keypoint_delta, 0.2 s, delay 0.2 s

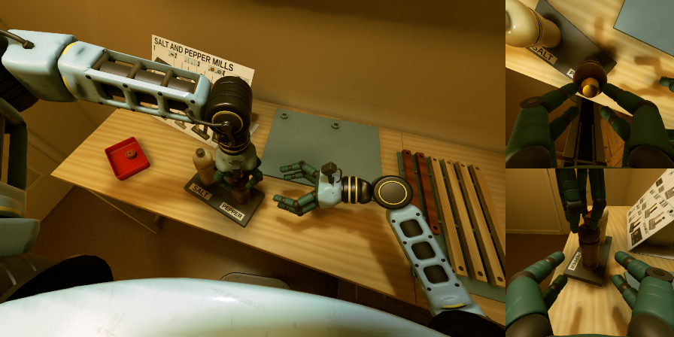R 78 450 230, -90 38 24, 26 0 97, 65, tips 19 -41 131, 19 41 131, -19 40 131, -19 -41 131. L -35 428 241, 0 100 0, 100 0 9, 31, tips 19 24 131, 19 -23 131, -19 -23 131, -19 23 131. Base. Camera 609, 0 84 54, 100 0 0

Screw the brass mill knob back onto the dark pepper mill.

R500500500499500496501500504t500500500i500500500m500500500r500500500 L515500511470499538533500463t500500500i500500500m500500499r500500500 B500500500
